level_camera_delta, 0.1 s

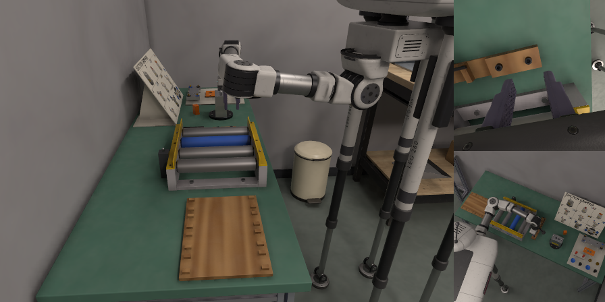R 14 437 1206, 0 100 0, 100 0 4, 36. Base. Camera 553, -1 47 88, 100 1 0

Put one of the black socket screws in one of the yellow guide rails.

R499506501501500501500 B500500500
